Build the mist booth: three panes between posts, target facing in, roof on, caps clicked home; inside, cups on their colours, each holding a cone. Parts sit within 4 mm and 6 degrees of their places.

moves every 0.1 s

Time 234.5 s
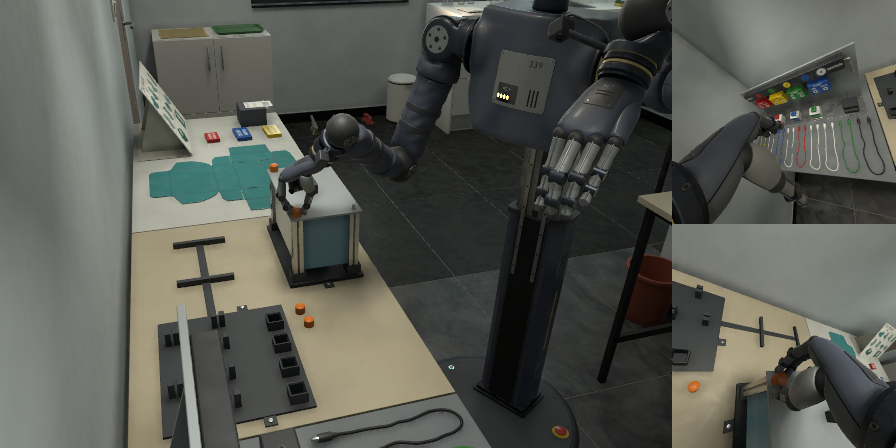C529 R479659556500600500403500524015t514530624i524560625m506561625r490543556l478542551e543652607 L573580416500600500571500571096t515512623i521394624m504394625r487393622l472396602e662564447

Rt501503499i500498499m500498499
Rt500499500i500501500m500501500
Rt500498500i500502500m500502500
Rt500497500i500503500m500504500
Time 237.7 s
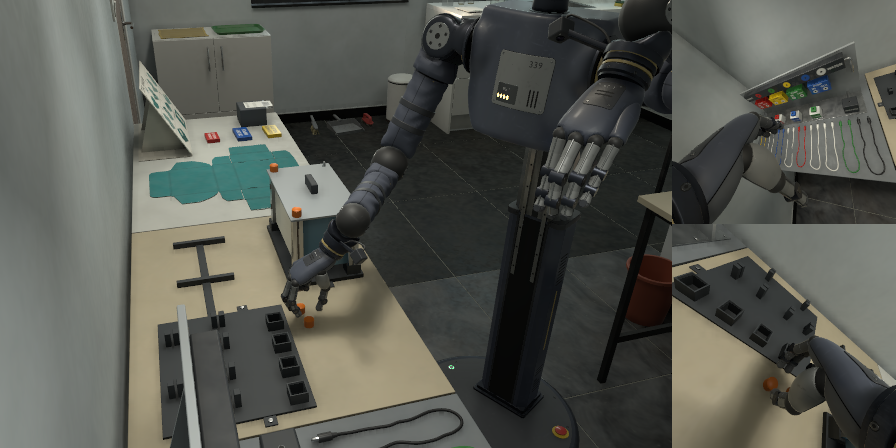C529 R487699514500600500404500473033t515523624i524571625m506571625r490541566l478539560e536649598 L573580416500600500571500571096t515512623i521394624m504394625r487393622l472396602e663564448

hold
hold
R500500500
hold
hold
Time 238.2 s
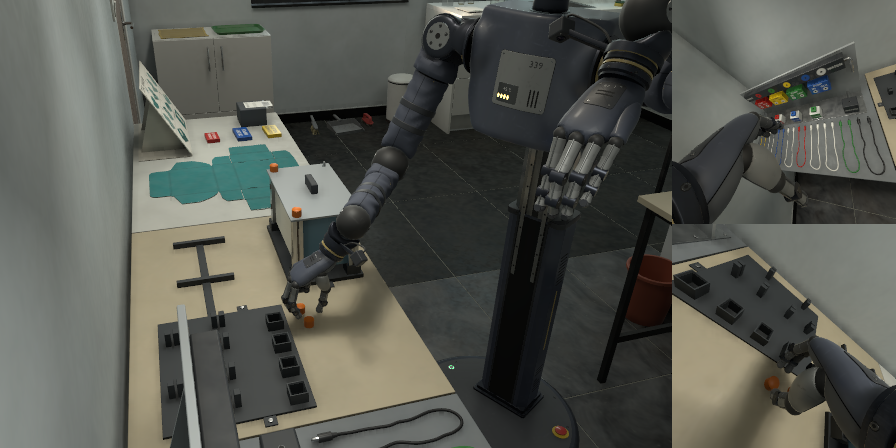C529 R487700514500600500404500473033t515523624i524571625m506571625r490541566l478539560e536649598 L573580416500600500571500571096t515512623i521394624m504394625r487393622l472396602e662564447

R500506501500499500500
R501513501
R501516501
R500514500
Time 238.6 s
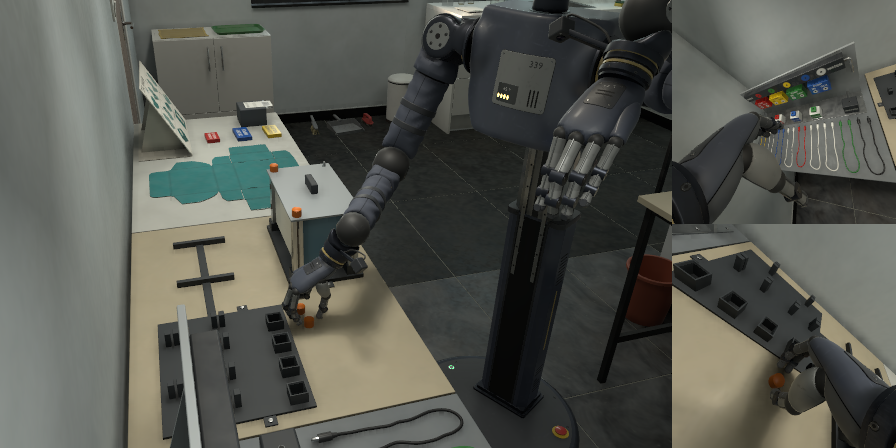C529 R487705514500600500404500472033t515523624i524571625m506571625r490541566l478539560e537649598 L573580416500600500571500571096t515512623i521394624m504394625r487393622l472396602e662564447

R500508500
hold
hold
R500500501t500503500i500496500m500496500
Rt500504500i500495500m500495500
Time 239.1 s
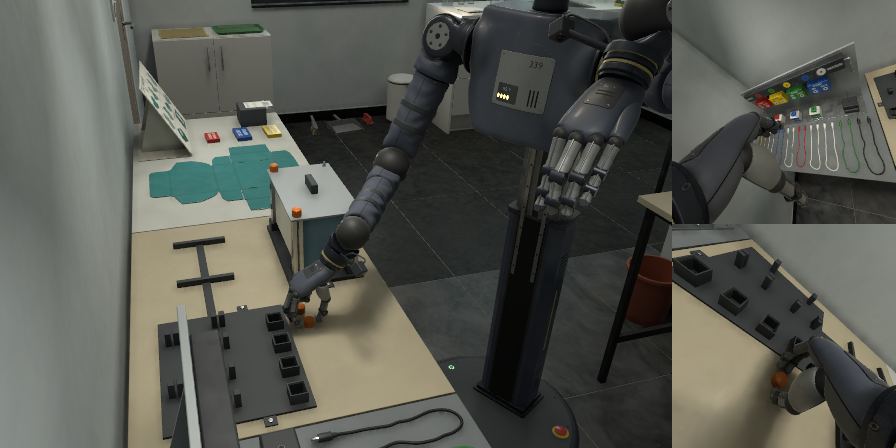C529 R487706514500600500404500472030t515524624i524569625m506569625r490541566l478539560e537649598 L573580416500600500571500571096t515512623i521394624m504394625r487393622l472396602e662564447

Ri500495500m500495500
Rt500503500i500495500m500495500
Rt500503500i500495500m500495500
Rt499503500i500495500m500495500
